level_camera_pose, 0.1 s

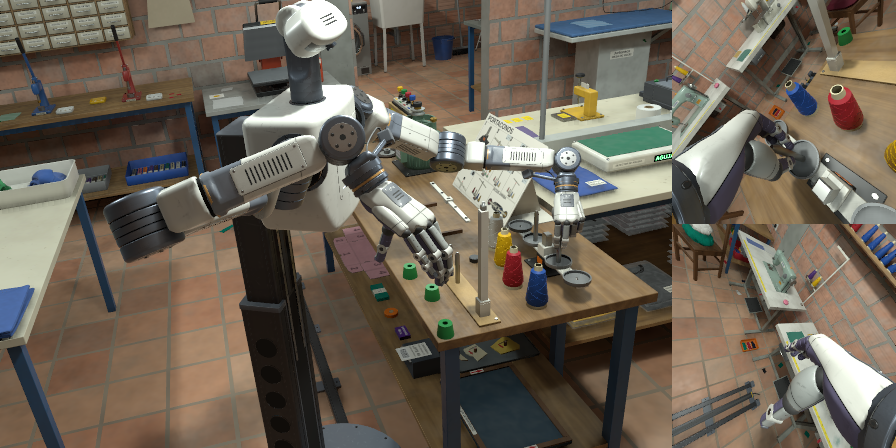R 71 500 861, 0 100 0, 82 0 -57, 96, tips 15 -12 123, 21 106 124, 4 106 125, -13 107 122, -28 104 102. L 530 860 1523, 0 100 0, 21 0 98, 6, tips 15 -34 125, 24 -57 126, 6 -54 125, -10 -43 56, -22 -42 51. Base. Camera 976, -4 44 90, 100 10 0
R518625465500600500582500443096t500500500i500500500m500500500r500500500l500500500 L633715631500600500521500598006t500500500i500500500m500500500r500500500l500500500 B500500500

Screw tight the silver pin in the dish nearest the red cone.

L633715631500600500487500599015t500504500i500495500m500495500r500501500
